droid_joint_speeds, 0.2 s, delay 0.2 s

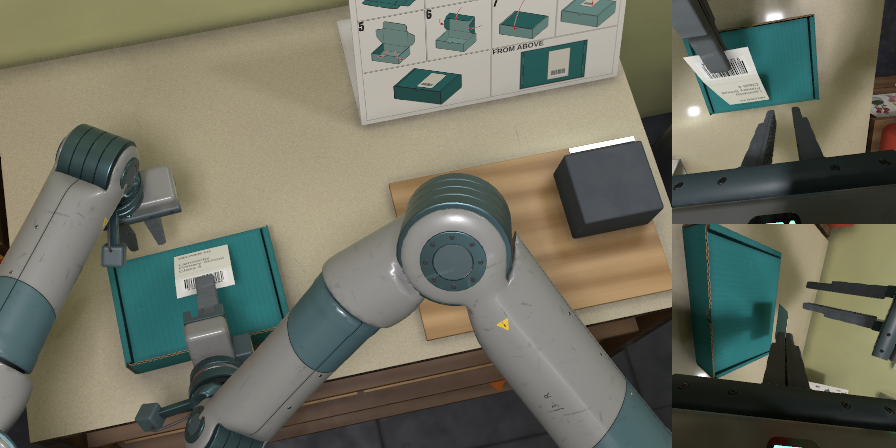R joints 121 -9 -117 110 -113 86 45, 613 79 172, 78 -20 -59, 57 -15 81, 0. L joints 107 20 -106 72 -72 86 -144, 717 121 160, 0 0 -100, 23 97 0, 25. Torso joints 585. Base. Camera 271 74 1324, 28 -15 -95, -47 -88 0

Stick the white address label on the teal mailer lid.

[0.00, 0.00, 0.00, 0.00, 0.00, 0.00, 0.00, 1.00, 0.00, 0.00, 0.00, 0.00, 0.00, 0.00, 0.00, 0.80, 0.000, 0.000, 0.000, 0.00]
